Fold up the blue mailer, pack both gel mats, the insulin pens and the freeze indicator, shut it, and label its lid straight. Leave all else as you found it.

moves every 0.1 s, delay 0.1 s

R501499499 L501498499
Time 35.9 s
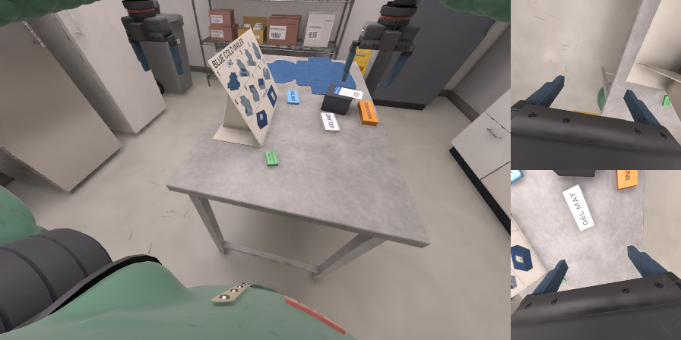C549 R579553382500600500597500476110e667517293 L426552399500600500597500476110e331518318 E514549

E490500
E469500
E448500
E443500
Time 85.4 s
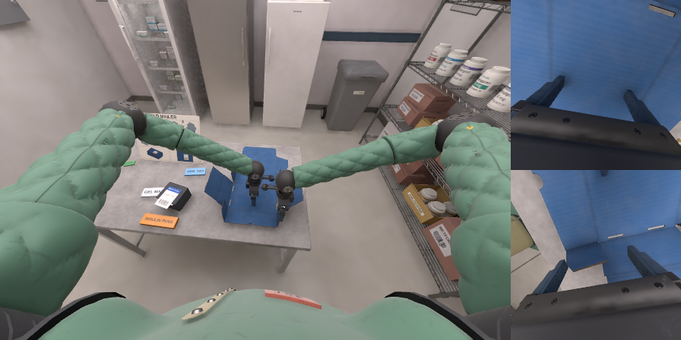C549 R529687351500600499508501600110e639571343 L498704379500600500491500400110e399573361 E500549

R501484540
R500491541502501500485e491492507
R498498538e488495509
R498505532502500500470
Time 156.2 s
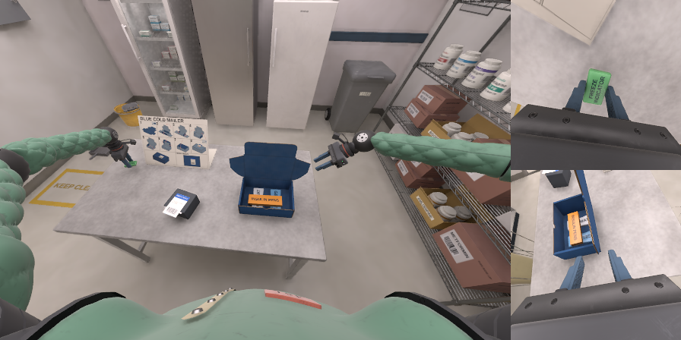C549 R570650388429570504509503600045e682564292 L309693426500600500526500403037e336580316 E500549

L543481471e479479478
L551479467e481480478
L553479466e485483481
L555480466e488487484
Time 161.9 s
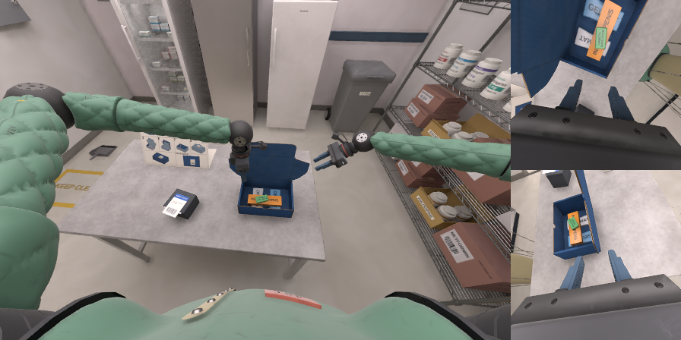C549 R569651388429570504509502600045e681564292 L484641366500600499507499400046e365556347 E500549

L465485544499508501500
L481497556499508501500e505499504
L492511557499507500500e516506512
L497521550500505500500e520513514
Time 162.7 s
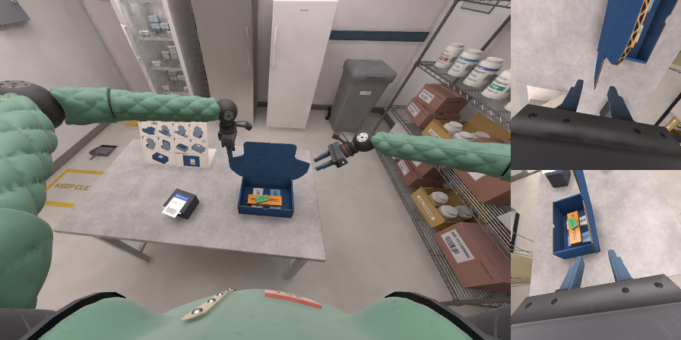C549 R569650388429570504509503600045e681564291 L471641396500600497491497400046e360553343 E500549

hold
hold
L501500501
L501501500
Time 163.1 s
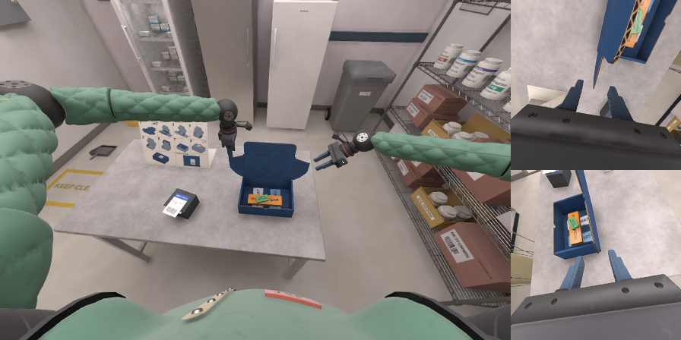C549 R570650388429570504509502600045e681564292 L471641397500600497491497400046e361553344 E500549

L500500499
hold
hold
hold
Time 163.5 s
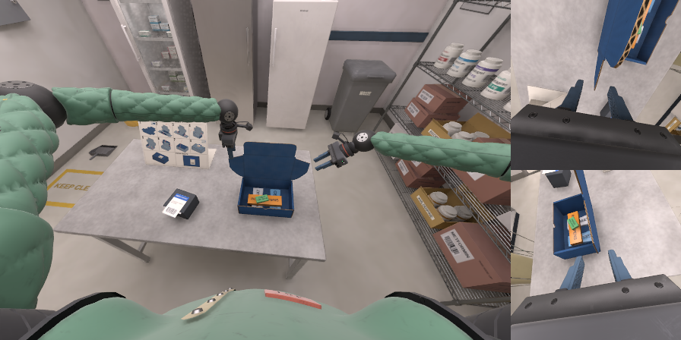C549 R569650388429570504509503600045e681564292 L471642397500600497491497400046e361553344 E500549

R488510500 L499516498500499500500
R477522501500499500475e485511527 L499532498500499500474
R475524501 L499535498500499500500
R479519501500499499460 L498528499501499500460
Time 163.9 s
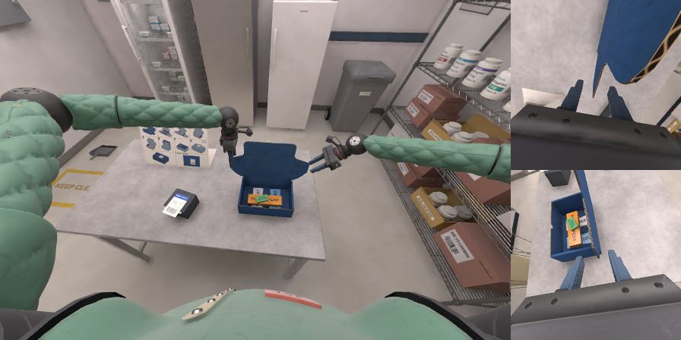C549 R563657389429570504508503600045e678566297 L471651397500600497492497400039e362557345 E500549

R488510499500500499460 L498514498501500500471
L499502498
hold
R499498498500502500500 L499500497500498500500e506500504
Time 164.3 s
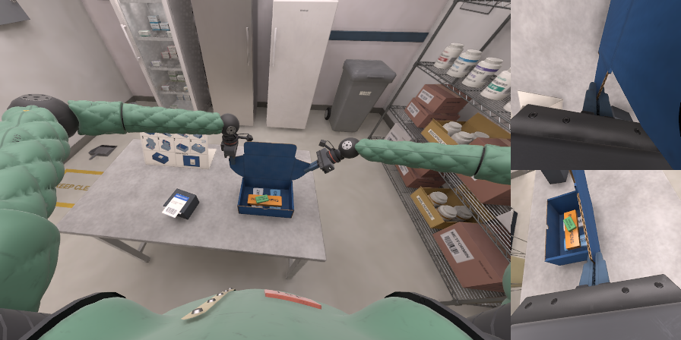C549 R560661388429571504508503600002e676568300 L471656396500600498493498400002e363561344 E500549

R498498495500510500500 L499500494500489500500
R498498491500519499500 L499500490500481500500
R497498489500520499500e504486496 L500500489500480500500
R496498490500519499500e500483503 L500500489500481500500
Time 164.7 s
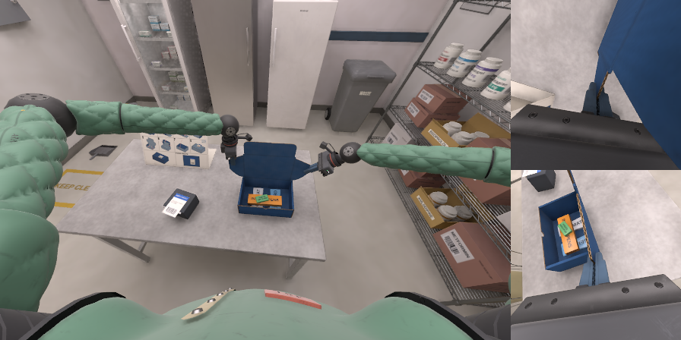C549 R559661386432571517527502596002e678566298 L471656394500600498511498401002e362561344 E500549

R496498491500517499500e498484506 L500500490500483500500
R495499492500515500500e497493506 L501500492500485501500
R495499492499514500500e499508500 L501500492499486501500
R495499492499513500500e501518495 L502500492499486501500
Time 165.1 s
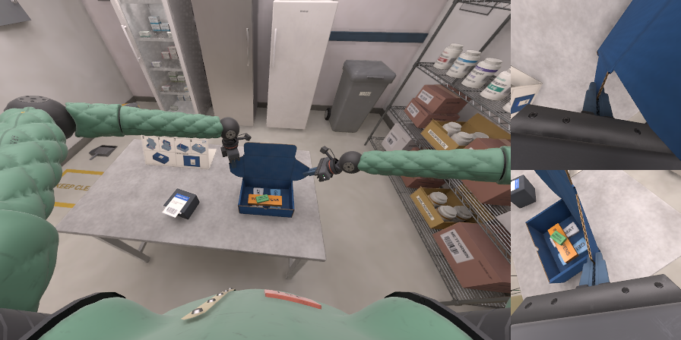C549 R558661383438571534549501587002e679559297 L472656391500600499535499406002e362562344 E500549

R494499492500514500500e501522494 L502500492500485501500
R493499492500516500500 L503500491500484500500
R492499492500518500500 L503500491500482500500
R490499492500520500500 L504500491500480501500
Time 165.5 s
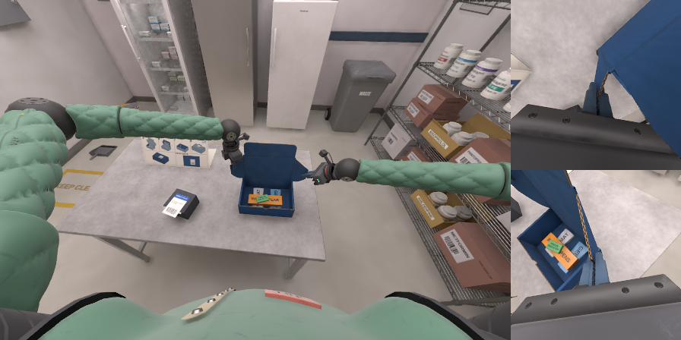C549 R556661381448571547568501573002e681569291 L473656388500600499555499417002e361563343 E500549

R489499492500522500500 L505500491500478501500
R488499493500524500500 L507500490500476500500e509507505
R488499494500524500500 L508500491500476500500e510505506
R488499494500524500500e481527522 L509500492500476500500
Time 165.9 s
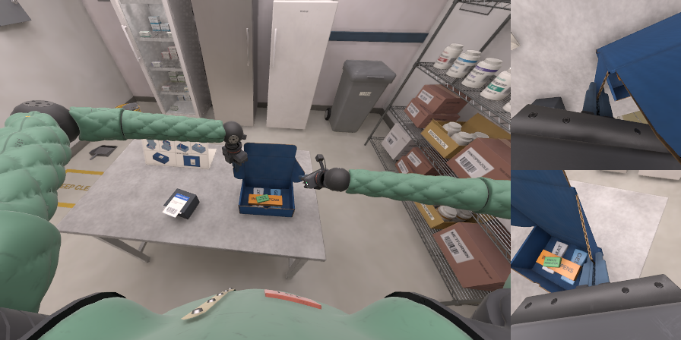C549 R552661378468571563589500545002e679582290 L477656385500600500580500440002e362565344 E500549

R488499495500523500500e478525526 L509500493500476500500
R487499497500523500500 L510500494500476500500
R487500497500524500500 L510500495500476500500
R487500498500524500500 L510500496500476500500
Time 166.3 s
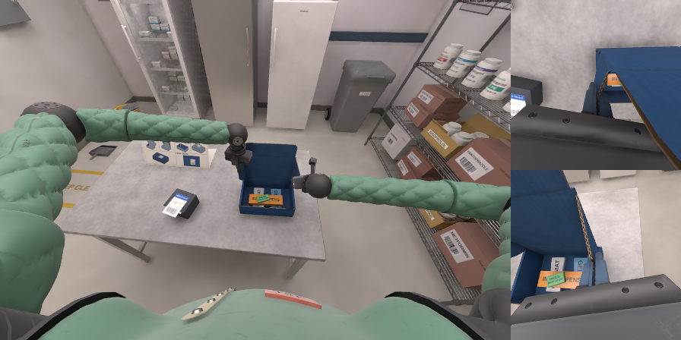C549 R547661376493570571599500510002e670594299 L481656382500600500596500473002e364567345 E500549

R487500499500523500500e466527530 L510500496500477500500
R490502495505515500500e475522518 L506503492505484499500
R494506490512506499500e488519502 L500507487512494499500
R498509486515500498500e496517493 L498510484516499499500
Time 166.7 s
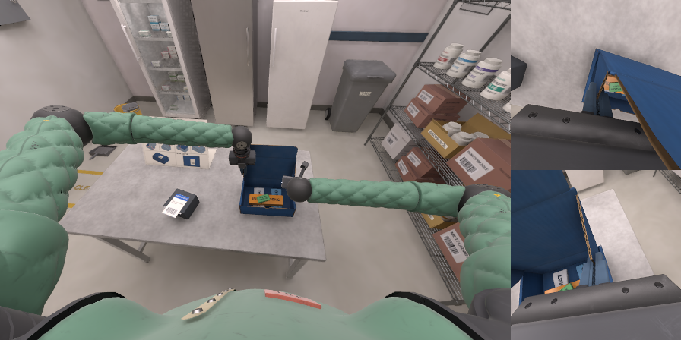C549 R544662375513566574598501482002e659606308 L485657380500600507600500500002e367569346 E500549

R498509486516499498500e496516493 L498511484516500498500
R498510488516500498500 L498512485516500498500
R498510490516501498500 L497513486516500498500
R498511491516499497500 L496514488516502499500e498515495
